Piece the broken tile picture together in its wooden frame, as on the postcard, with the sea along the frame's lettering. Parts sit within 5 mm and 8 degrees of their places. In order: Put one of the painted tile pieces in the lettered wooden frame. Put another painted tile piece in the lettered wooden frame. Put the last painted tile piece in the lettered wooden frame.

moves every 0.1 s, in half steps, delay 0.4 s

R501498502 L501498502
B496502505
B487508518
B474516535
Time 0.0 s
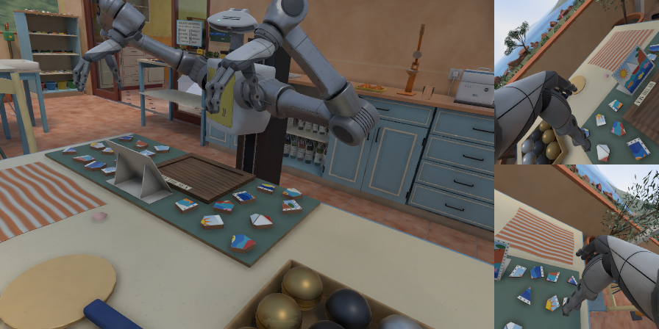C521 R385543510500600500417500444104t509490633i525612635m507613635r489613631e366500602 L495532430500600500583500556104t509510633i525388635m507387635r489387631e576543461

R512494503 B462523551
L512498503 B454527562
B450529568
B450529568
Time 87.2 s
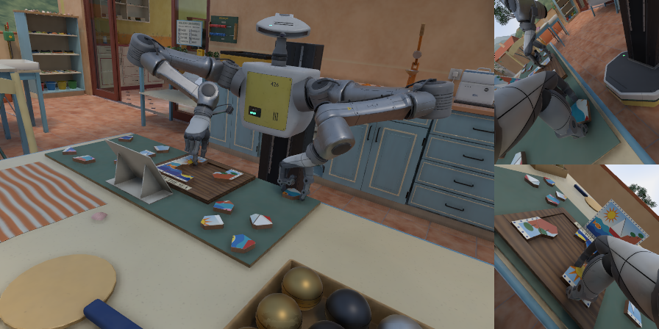C521 R466598508503600501469502405030t513518634i517580636m507548574r489545565e400516576 L542601464499600501573502432034t513486634i516418635m507453580r489457571e635526478

Rm500500505r500499504 Lt501495500i500505500
R501496502r500499503 L500496502t500498500i500502500
R501478502r500500502 L500484502t501494500i501506499m500500498r500500499
R500456502t500501500m500500501e503460513 L498470501t500491499i501509498m500500496r500500497
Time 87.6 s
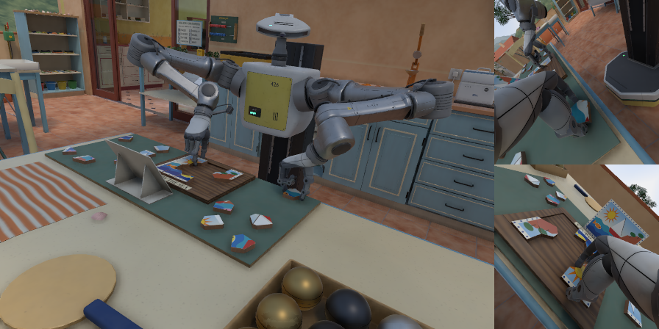C521 R466598508502600501469502405037t513514634i517586636m507547575r489544567e400516576 L542601464499600501573502432031t513485634i516423635m507453580r489457571e635526478

R495444503t501503500r500500501e503450521 L497460503500498500500t500491499e500482502
R491440504t500501500e502452525 L495458505t501490499i501509498m500500497r500500497
R478440505t500502500i499502500e495456538 L482458508501500502500t501490499m500500497r500500497
R464442506e493456550 L466462513t501490499m500500497r500500497
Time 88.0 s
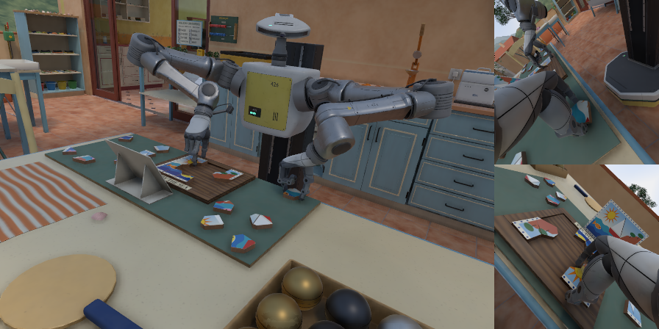C521 R466595508503600501469502405041t512510634i517586636m507547579r489544570e401513577 L542599464499600501573502432029t513484634i516424636m507453579r489457571e635525479

R449448507i500501500 L440468521503500503500t501490499m500500497r500500497
R437452508 L415472530503500503500t501490499m500500497r500499497
R430462509500500502500 L395482535503500503500
R430474510 L386490539503498505500t501490499m500500497r500499497
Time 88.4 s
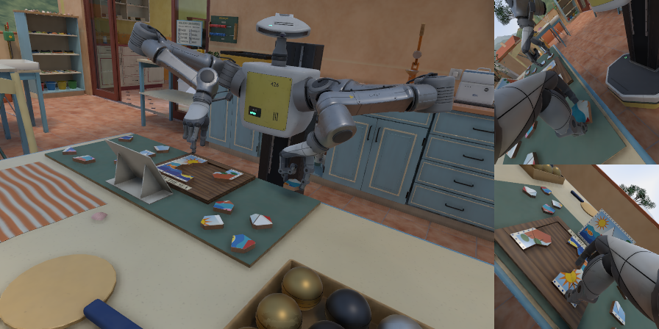C521 R463583509503600501469501405039t512512634i516588636m507547580r489543571e400503585 L540591465497600502573503432028t513483634i517425635m507453574r489457566e634522478

R432486511 L384496541503498505500e414526454
R430494510e485504556 L384498541503500505500e406524454
R430498510e489504549 L384496541503500505500t501490499m500499498r500498499e398524460
R430498510498500501500e490506545 L382496540503500507500e397524466
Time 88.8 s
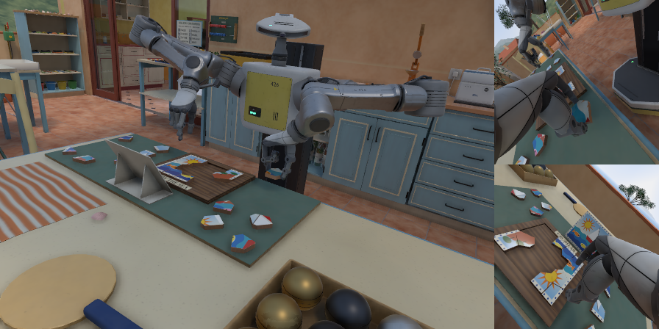C521 R450574510502600501469501405039t512513634i516588636m507547580r489543571e397499599 L522586471496600504573506432028t513483634i517425635m507453571r489456563e621527469

R432502511 L384500541503498507500e391522473
R436502510500500502500 L384500541503498505500
R443506507 L386502539503498505500
R454508506500500502500 L391504536503500507500
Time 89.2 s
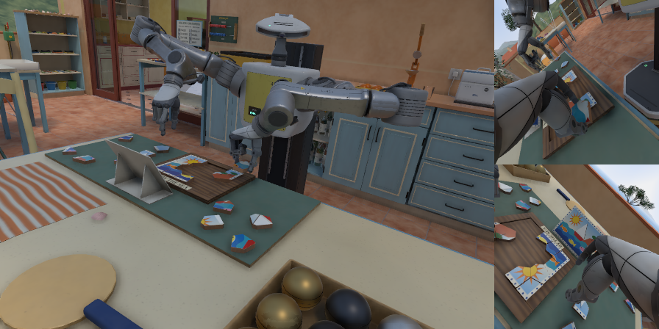C521 R436574511502600501469501405039t512513634i516588636m507547580r489543571e394500610 L497586479494600507573509433029t513483634i517425635m507452568r489454561e601532461

R468512505 L405510531503500507500e406524497
R483512504 L422514527503498507500e424520499
R493510503 L446518518503498507500e452518501
R500510502 L469520509503498505500
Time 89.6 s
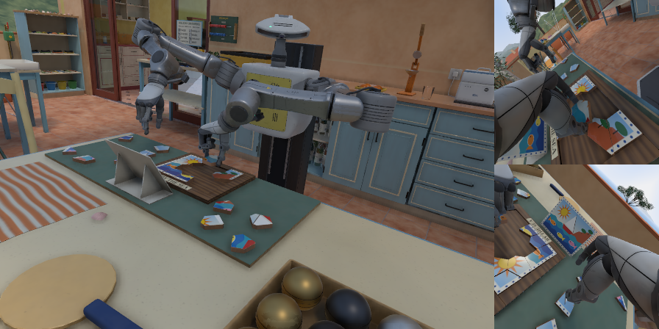C521 R421575513501600500469500405039t512513634i516588636m507547580r489543571e393503617 L470587487491599510573513433029t513483634i517425635m507452568r489453560e578536457

R502506500 L487516503
L496516501
R502500500 L500512500500500502500
L502508500
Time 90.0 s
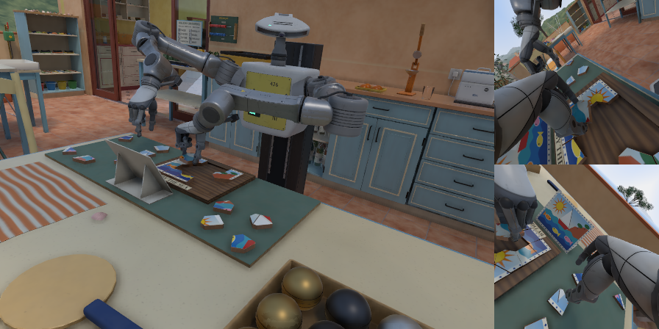C521 R419577513501600500469500405039t512513634i516588636m507547580r489543571e392504618 L458590492489599512573517434029t513483634i517425635m507452568r489453560e567539458

L504502501500500502500
hold
L502498500
hold
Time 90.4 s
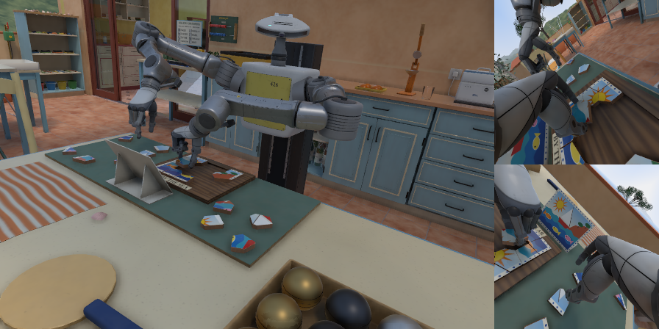C521 R419578513501600500469500405039t512513634i516588636m507547580r489543571e392504617 L457593492488598513573518434029t513483634i517425635m507452568r489453560e566541458

hold
hold
R504498501 L504498501
R504498499
hold
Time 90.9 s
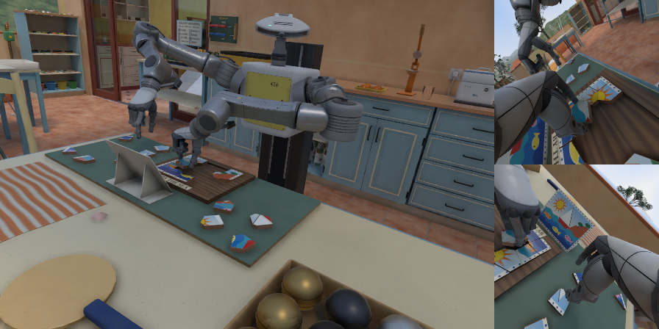C521 R419578513501600500469500405039t512513634i516588636m507547580r489543571e392504617 L457593492487598513573518434029t513483634i517425635m507452568r489453560e566542458

hold
L502498500
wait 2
L502502500497498503500
L502506500
L503508503498498501500
L501510502
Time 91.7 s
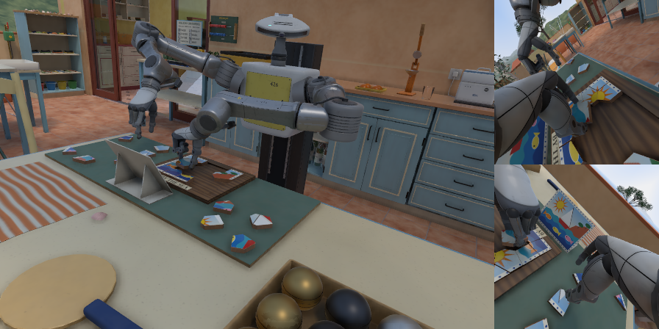C521 R419578513501600500469500405039t512513634i516588636m507547580r489543571e392504617 L457593492487598513573518434029t513483634i517425635m507452568r489453560e567542458

L501512502
L500512502
L500508502
L498502501
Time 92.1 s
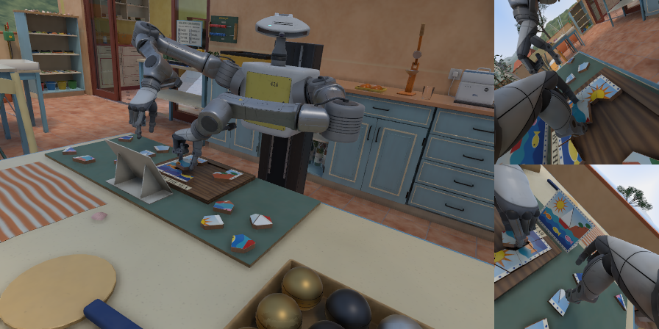C521 R419578513501600500469500405039t512513634i516588636m507547580r489543571e392504617 L457595492486598511574518435029t513483634i517425635m507452568r489453560e567542458

L496502501
L496502501
hold
hold
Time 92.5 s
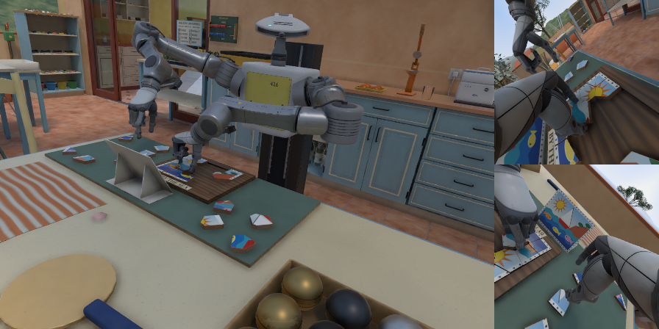C521 R419578513500600500469500405039t512513634i516588636m507547580r489543571e392504617 L457597492486598511574518435029t513483634i517425635m507452568r489453560e567544458

hold
L500502502498498500500
L498502501
L498502501499498498500
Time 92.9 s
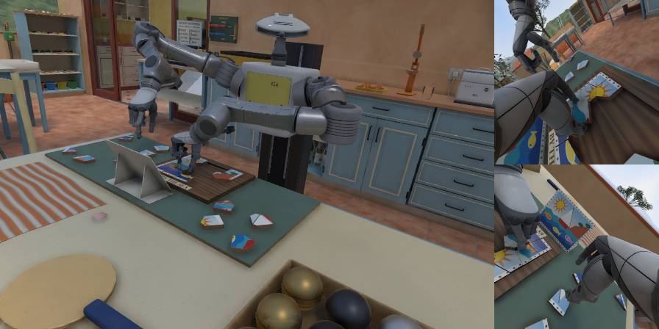C521 R419578513501600500469500405039t512513634i516588636m507547580r489543571e392504617 L456597492485598511573518435029t513484634i517425635m507452568r489453560e566544458

Ri500501500 Lt501492499i500506499
Lt500497500i500502500
Lt500501500i500499500
hold
Li500499500
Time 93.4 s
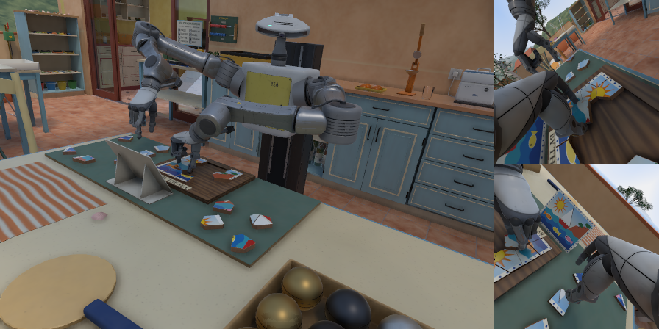C521 R419578513500600500469500405039t512513634i516588636m507547580r489543571e392504617 L455597492486598510574517435029t513484634i517425635m507452568r489453560e566543458

Lt500501500i500499500
Lt500503500i500496500
Lt499504500i500491501m500501504r500501503
Lt500502500i500488501m500502507r500501506
